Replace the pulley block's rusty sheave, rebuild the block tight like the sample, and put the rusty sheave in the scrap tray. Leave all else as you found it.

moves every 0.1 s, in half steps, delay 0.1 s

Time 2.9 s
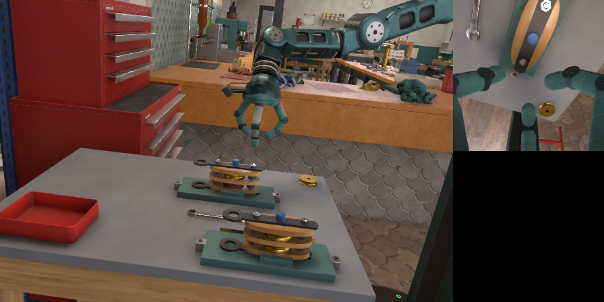C519 R525566473501600500524500597046t500462645i525514637m476514637e592495505

R496502504500502502500t500508496
Rt500506499
Rt500505499
Rt500499500i492495495m508495495
R502500498t500502500i501500500m500500499
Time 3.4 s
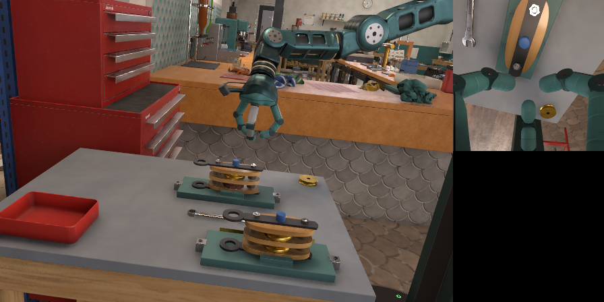C519 R524566474500600500528500596031t500475637i520512637m480512637e592496506

R501500494m499501500 B500500498
R503500492500498500500i504502502 B500500494
R503498490 B500500490
R505500487500498500500 B500500486
R506500481500496500500 B500500483
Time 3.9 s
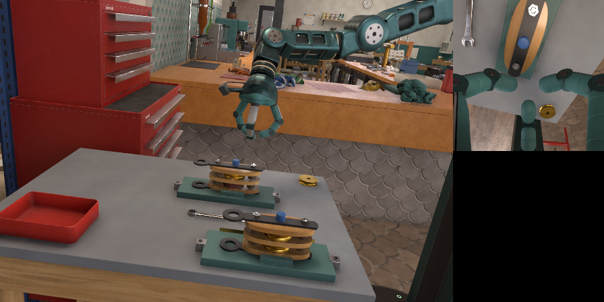C519 R524566475500600500528500596029t500476637i520511636m480511636e592496506

R507500475500496500500 B500500480
R508498469500494500500 B500500479
R510500465500494500500 B500500478
R511500458500494500500 B500500478
R511500456500492500500 B500500479
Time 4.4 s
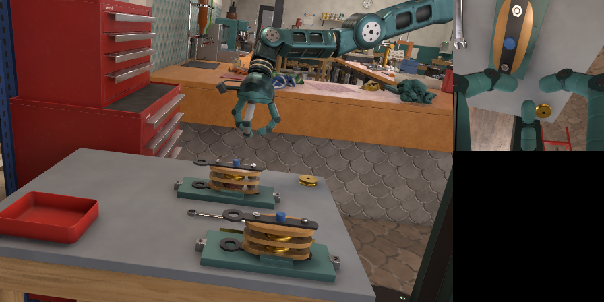C519 R523566480500600500531500595029t500476637i520511636m480511636e592495509

R511498456500492500500 B500500482
R511500456500492500500 B500500485
R512500460500494500500 B500500488
R508498467498494500500 B500500491
R509500473
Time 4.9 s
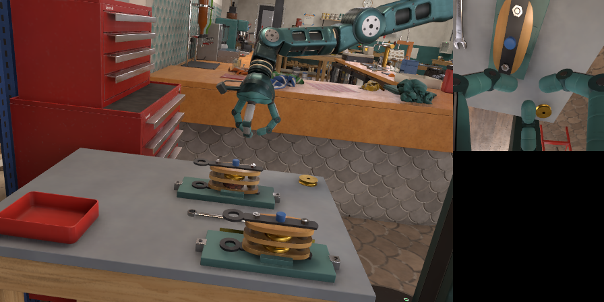C519 R523566479500600501531500595029t500476637i520511636m480511636e591492509

R505498477500496500500
R506502481
R503498488500498500500e491478493
R503500492e493480495
hold
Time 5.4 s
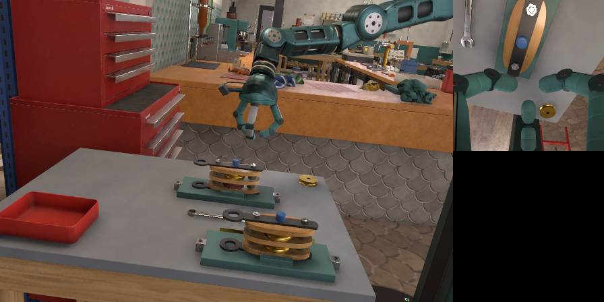C519 R524566475500600500528500596029t500476637i520511636m480511636e590489507

hold
R500500502
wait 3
R502500498
R502500496 B500500499
Re508518499 B501500497
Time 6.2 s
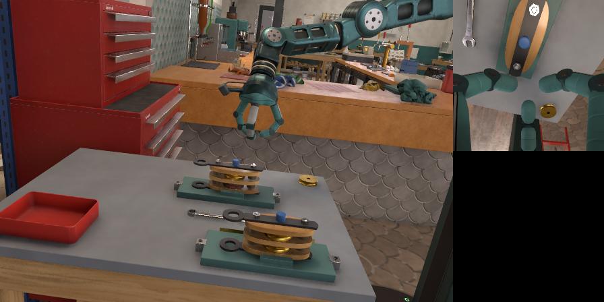C519 R524566474500600500528500596029t500476637i520511636m480511636e590488507

R504500498 B501500496
R506500495500498500500 B501500494
R505500491 B501500493
R505498489500498500500 B502500492
R509500487500498500500 B503500491
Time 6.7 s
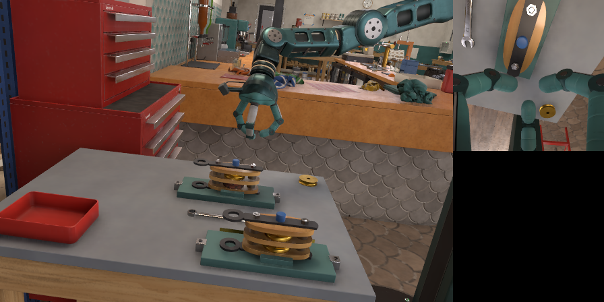C519 R524566475500600500529500596029t500476637i520511636m480511636e591493508

R510500483500498500500 B503500489
R512502479500496500500 B503500488
R513500476500496500500 B503500488
R515500472500496500500 B503500487
R515500470500494500500 B503500485
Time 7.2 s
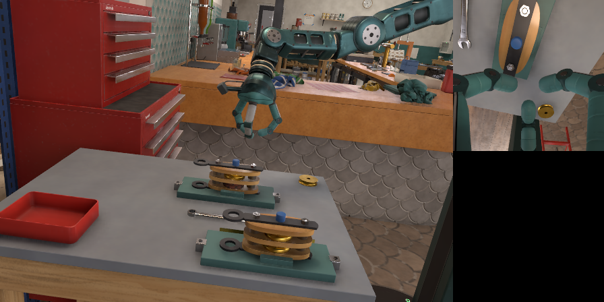C519 R523566477500600500530500595029t500476637i520511636m480511636e592498510

R516500468500494500500 B504500484
R516500468500494500500 B504500483
R518500464500494500500 B504500482
R518500462500494500500 B505500481
R521500459500494500500 B505500481
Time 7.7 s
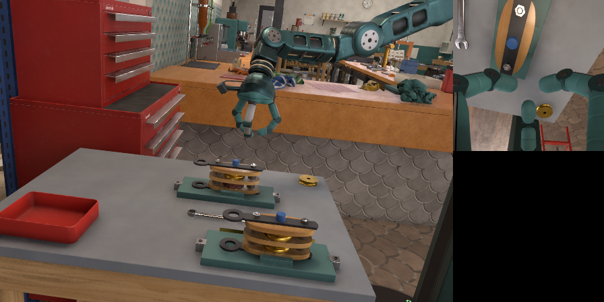C519 R523566479500600500531500595029t500476637i520511636m480511636e592501512

R521500455500492500500 B505500480
R523500453500492500500 B505500479
R523498451498492500500 B505500478
R523500451498492498500 B505500477
R525500451500492498500 B506500477
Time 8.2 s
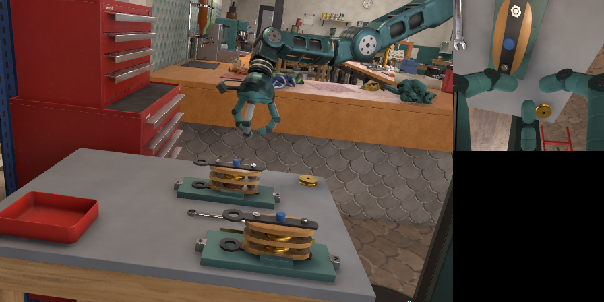C519 R523566480499600500531500595029t500476637i520511636m480511636e592504513

R524500447500492500500 B506500476
R524500445500492500500 B506500476
R526500445500490500500 B506500475
R528498442500490500500 B506500475
R528500442500490500500 B506500475
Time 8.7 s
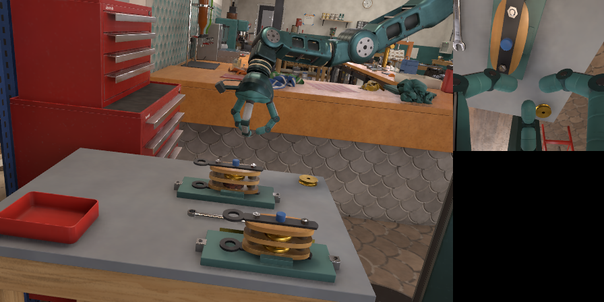C519 R522566481500600500532500595029t500476637i520511636m480511636e591505515

R528500442500490500500 B506500475
R527500440500490500500 B506500475
R527500440500490500500 B506500474
R525500441498490500500 B507500474
R527500440498490500500 B507500474
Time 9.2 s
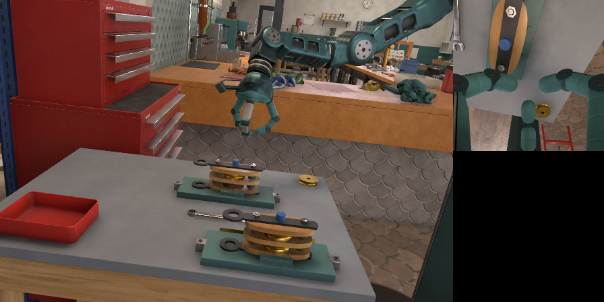C519 R522566481500600501532499595029t500476637i520511636m480511636e591507517

R527498440500490500500 B506500475
R527500438500490500500 B506500475
R527500438500492500500 B506500475
R527500440500492500500 B506500475
R526500443500490500500 B506500476
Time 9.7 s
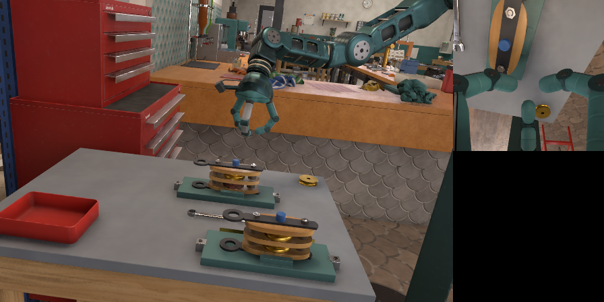C519 R522566481500600500533500594029t500476637i520511636m480511636e590507519

R526500443500490500500 B506500476
R526500443500490500500 B506500477
R526500445500490500500 B505500477
R524498445498490500500 B505500478
R524498445498492500500 B505500478
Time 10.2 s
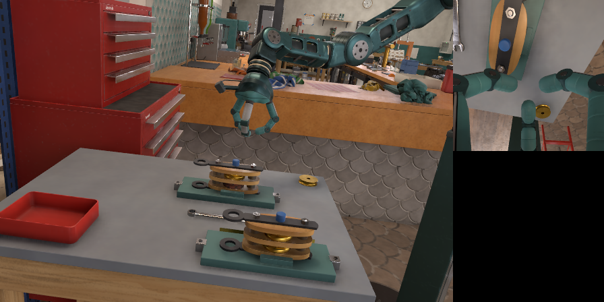C519 R522566481500600501532500595029t500476637i520511636m480511636e590507521

R524500447500492500500 B505500479
R522500449500492500500 B505500480
R521498451500492500500 B505500481
R521500453500492500500 B505500482
R521500455500492500500 B504500483
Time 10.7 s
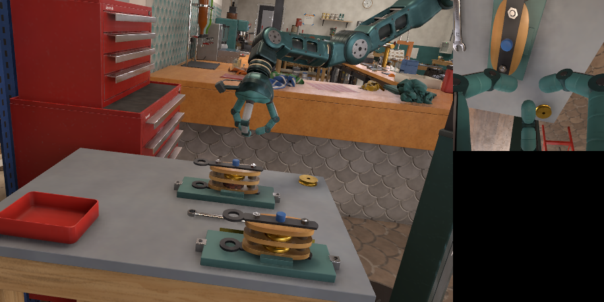C519 R522566480500600500532500595029t500476637i520511636m480511636e589506522

R519500458500492498500 B504500484
R517500460500494500500 B504500485
R518500462498494500500 B504500486
R516500466498494500500 B503500487
R514498468500494500500 B503500488
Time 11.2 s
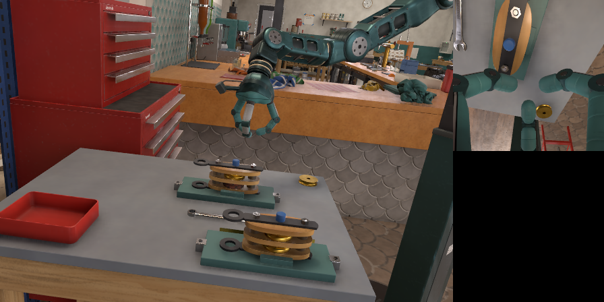C519 R522566479500600500532500595029t500476637i520511636m480511636e589505522

R513498470500494500500 B502500489
R513500470500496500500 B502500491
R511500475500496500500 B502500492
R511500477500496500500 B502500493
R508500481500496500500 B501500494
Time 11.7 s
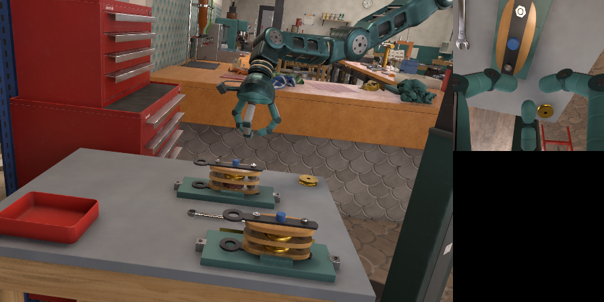C519 R523566478500600500531500595029t500476637i520511636m480511636e588504522

R508500485 B501500496
R507500487500498500500 B501500497
R505500489
R506500483500496500500
R508500479 B501500500
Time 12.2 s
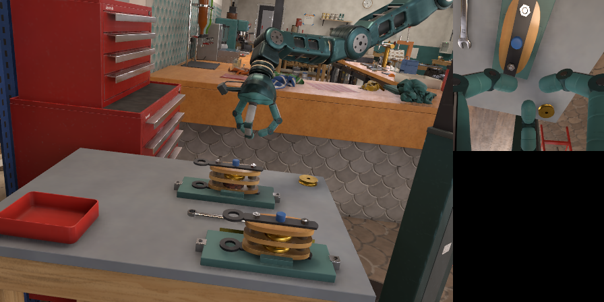C519 R523566477500600500530500595029t500476637i520511636m480511636e588503521

R508498481 B504500500
R507498487500498500500 B506500500
R509500489 B508500500
R511500487 B509500500
R512500484 B511500500
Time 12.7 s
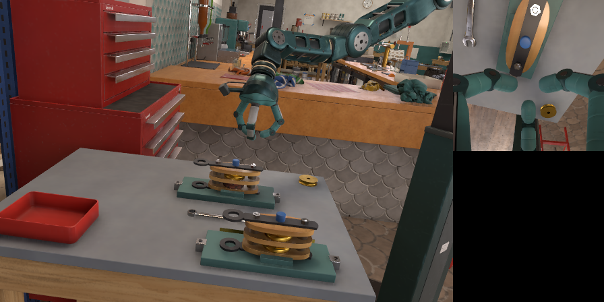C519 R524566474500600501528500596029t500476637i520511636m480511636e588502521

R514500480 B512500500
R515500476 B514500500
R517500476 B515500500
R517500476 B516500500
R517500476 B516500500
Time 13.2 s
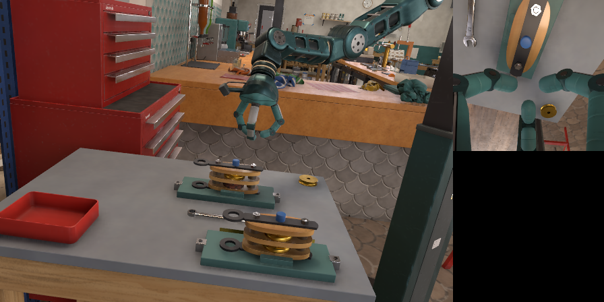C519 R524566474500600501528499596029t500476637i520511636m480511636e586504524

R519500474 B516500500
R519500474 B516500500
R519500474 B516500500
R517498474 B515500500
R515500476 B514500500
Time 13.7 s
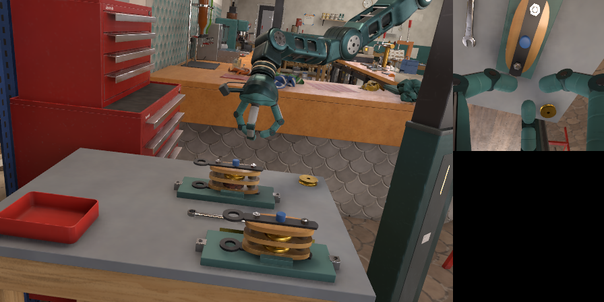C519 R524566474500600501528500596029t500476637i520511636m480511636e584505527

R514500478 B513500500
R514500480 B512500500
R512498484 B510500500
R511498487 B508500500
R509500489 B507500500
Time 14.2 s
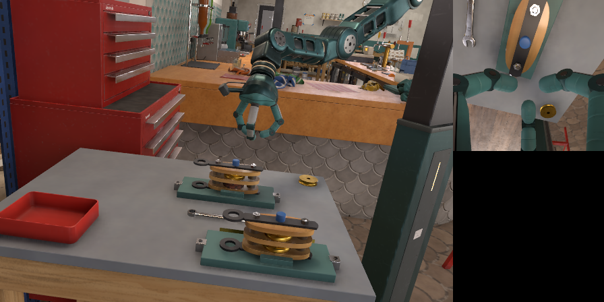C519 R524566474500600500528500596029t500476637i520511636m480511636e582504530

R505500491
B502500500
hold
R502500500
hold
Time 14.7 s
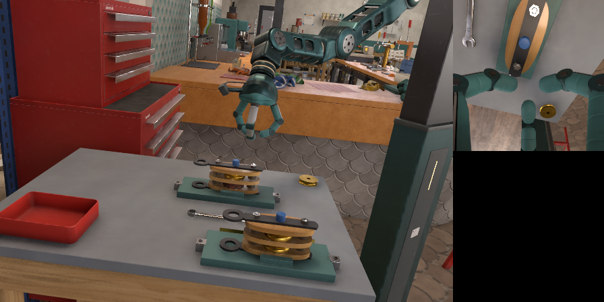C519 R524566474500600500528500596029t500476637i520511636m480511636e582504530

hold
hold
hold
B503500505
B509500512
B515500521
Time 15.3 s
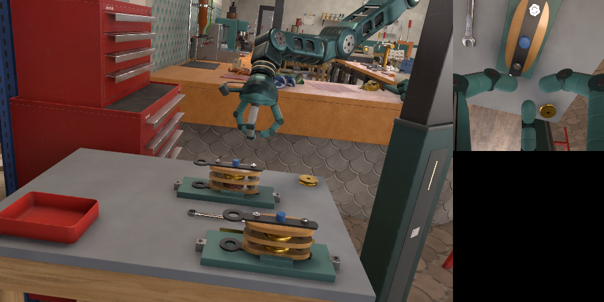C519 R524566474500600500527500596029t500476637i520511636m480511636e582504530

R498500502 B521501530
R498500502 B526501538
B532501544
B537502550
R500500500 B541502559
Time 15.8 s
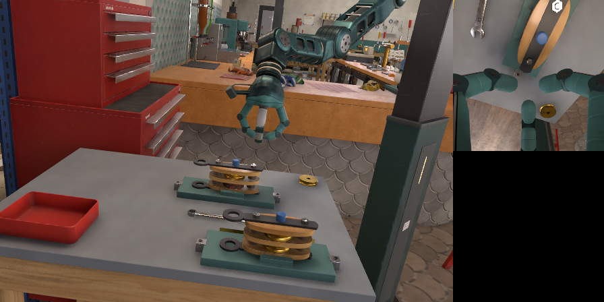C519 R528566469500600500516500599029t500476637i520511636m480511636e578504532

B545503564
B549503568
R500500500 B552503573
B554504577
B556504581
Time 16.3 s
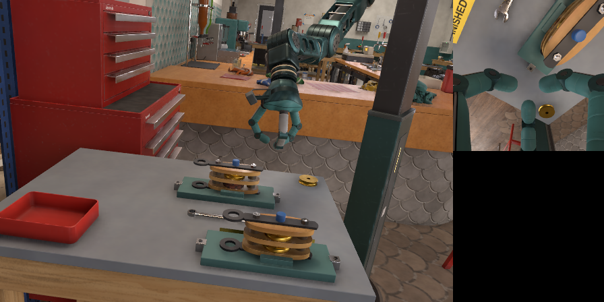C519 R537566460500600500492500600029t500476637i520511636m480511636e571504533

B558505582
B559505583
B560505584
B559505582
B558505581
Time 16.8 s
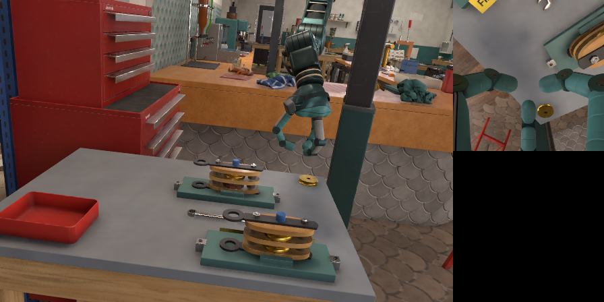C519 R552566452500600500462500592029t500476637i520511636m480511636e561504532

B556505579
B555504576
B552504572
B549504568
B545504564
